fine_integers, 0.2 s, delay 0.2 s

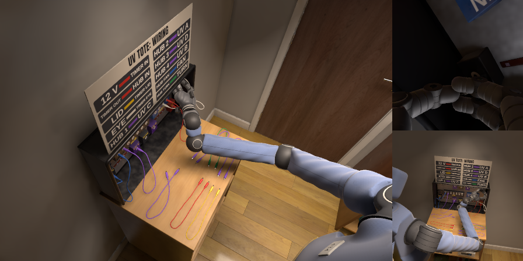R 1036 -297 285, 88 -48 7, 35 72 60, 0, tips 0 -9 160, 15 1 158, -15 4 160. Base. Camera 311 341 1132, 41 -45 -79, -68 -73 7
103572,-29694,28502,8097,12673,1154,0,0,-888,15962,1517,91,15850,-1517,386,15970,0,0,0

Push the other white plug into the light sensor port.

102571,-30741,28779,8119,12662,1148,36,0,-290,15563,1517,-159,15751,-1517,-15,15771,8,4,1
